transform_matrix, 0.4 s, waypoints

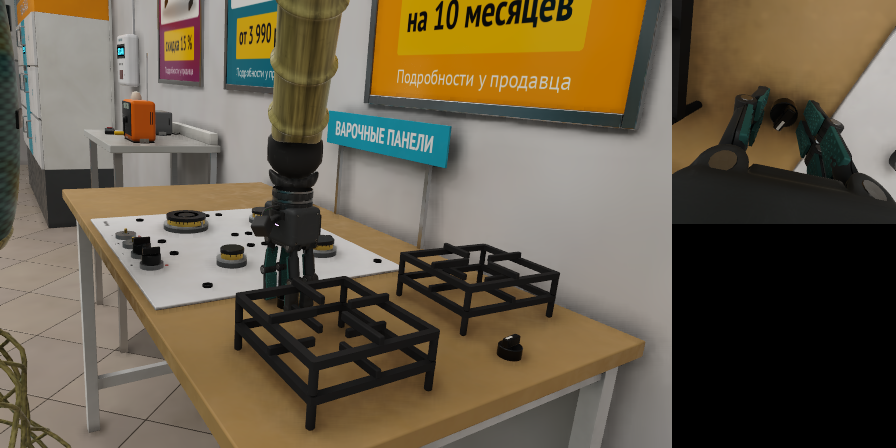R 577 -217 23, 0 0 -100, -26 97 0, 48. Base. Camera 283 -965 344, 43 87 -24, 90 -43 7
matrix: -0.966 -0.259 0.001 0.577 -0.259 0.966 -0.001 -0.217 -0.001 -0.001 -1.000 0.023; gripper: 0.048
base: 0.000 0.000 0.000

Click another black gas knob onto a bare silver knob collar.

matrix: -0.966 -0.259 0.002 0.577 -0.259 0.966 -0.001 -0.217 -0.001 -0.002 -1.000 0.022; gripper: 0.008
